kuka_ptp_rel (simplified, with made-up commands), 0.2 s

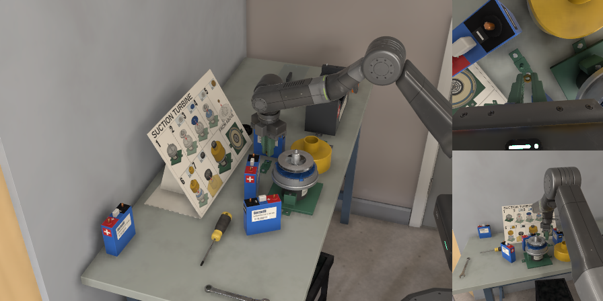R joints 14 58 52 0 70 -64, 686 -229 74, 1 0 -100, -76 66 0, 12. Torso joints 416. Camera 635 1287 1129, 10 -82 -57, -99 -10 -3

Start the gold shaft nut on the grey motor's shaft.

PTP_REL {A1 -0.97, A2 -3.47, A3 2.40, A4 0.08, A5 1.02, A6 -12.35}
GRIP(0.0)
